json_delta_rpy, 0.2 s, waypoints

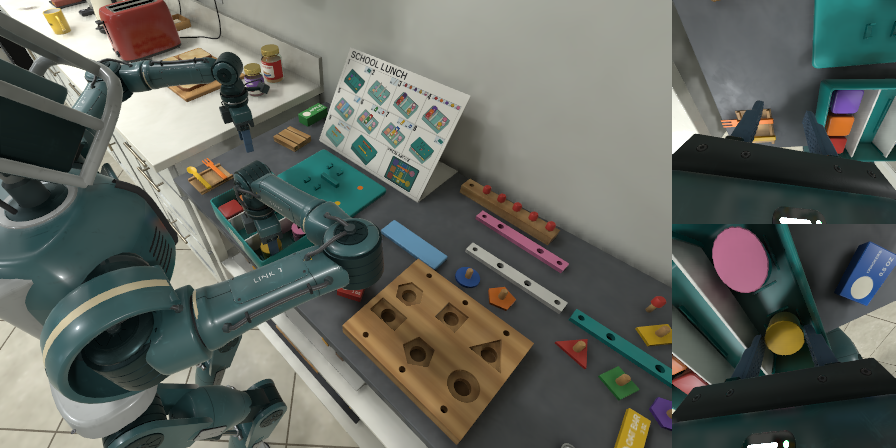R 341 -3 45, 0 1 -100, -21 -98 -1, 55. L 460 299 127, -1 0 -100, -22 -97 0, 56. Base. Camera 139 -553 730, 40 54 -74, 79 -62 -3

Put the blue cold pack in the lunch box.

{"right": {"position": {"x": 4.1, "y": -2.5, "z": 35.5}, "rotation": {"roll": 0.2, "pitch": 0.3, "yaw": 0.2}, "grip": 0.51}, "left": {"position": {"x": 0.0, "y": -0.1, "z": -0.5}}}
